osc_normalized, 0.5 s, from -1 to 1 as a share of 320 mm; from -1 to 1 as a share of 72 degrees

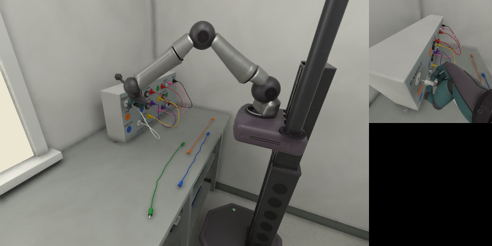R 703 104 1055, 53 -3 -85, -6 -100 0, 2, tips 18 34 105, 19 58 107, 7 45 62, -10 43 55, -22 43 50. Base. Camera 74 862 1455, 34 -82 -45, -92 -40 4

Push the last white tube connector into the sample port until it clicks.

[0.029, 0.003, 0.000, 0.000, 0.000, 0.000, 1.00, 0.000, 0.000, 0.000, 0.000, 0.000, 0.000, 0.000, 0.000, 0.000, 0.000, 0.000, 0.000, 0.000, 0.000, 0.000, 0.000, 0.000, 0.000]
